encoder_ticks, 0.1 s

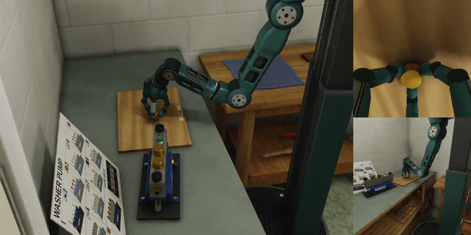R joints 0 15 104 -20 -80 -152, 523 -42 36, 7 -1 -100, -85 53 -6, 27, tips 0 -23 152, 19 11 152, -18 11 152. Torso joints 652. Base. Camera 333 1253 934, 6 -82 -57, -100 -7 -2
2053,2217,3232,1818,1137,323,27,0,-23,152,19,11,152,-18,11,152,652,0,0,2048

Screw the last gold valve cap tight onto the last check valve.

2051,2245,3286,1821,1060,296,12,0,-11,147,3,2,144,-4,2,144,652,0,0,2048
